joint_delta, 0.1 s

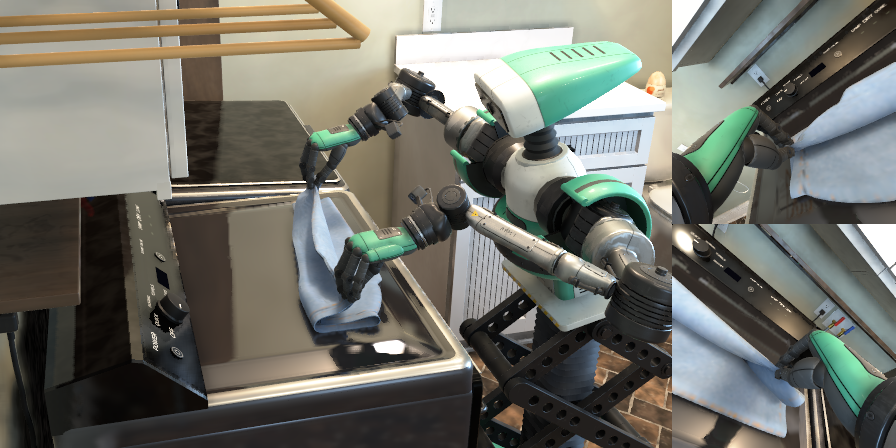R joints 135 73 -96 138 -118 75 -111, 493 -188 1047, 34 1 -94, 94 1 34, 0, tips 16 43 125, 20 55 127, 2 49 125, -13 47 121, -27 48 109. L joints 124 76 -93 134 51 -68 66, 537 220 1025, 40 0 -91, -91 0 -40, 0, tips 17 -39 125, 22 -51 126, 8 -49 126, -13 -47 122, -28 -49 109. Torso joints 163. Base. Camera 892 1421 1734, -24 -87 -43, -96 26 1

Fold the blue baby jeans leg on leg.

R498508502512519510499500t504538480i499478490m503490494r500500500l500501500 L495511498515489502507500t503463481i497522489m497512493l500500500 B500500500
